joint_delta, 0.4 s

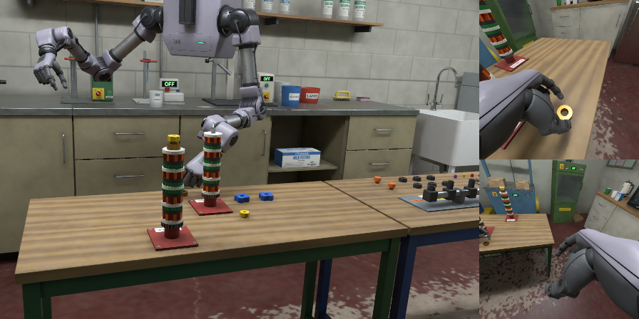R joints 13 45 115 73 -82 16, 483 -317 323, -18 42 -89, 95 31 -5, 40, tips 15 9 124, 24 84 126, 5 43 74, -11 40 66, -27 38 59. L joints -5 11 94 33 -52 8, 456 257 36, 0 -45 -89, -99 -9 5, 28, tips 15 -17 125, 23 -76 126, 5 -44 74, -11 -40 66, -27 -37 60. Torso joints 622. Base. Camera 1645 1095 493, -86 -46 -24, -48 88 6

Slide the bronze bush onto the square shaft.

R500499500500500500499t500500500i499500500m500500499r500500500l500500500 L489484502447527559499t500500500i500500499m500500500r500500500l500500500 B500500500
